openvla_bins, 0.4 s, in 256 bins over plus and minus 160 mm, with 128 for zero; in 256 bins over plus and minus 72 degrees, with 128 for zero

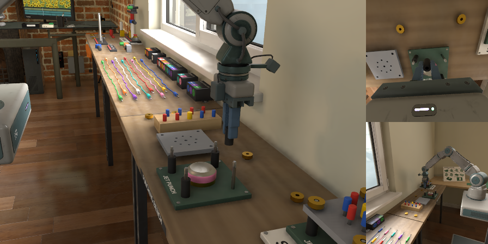R 105 20 818, -1 94 35, 29 34 -89, 18. Base. Camera 428, 2 -94 -35

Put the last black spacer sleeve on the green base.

132 148 91 127 128 128 0 128 128 128
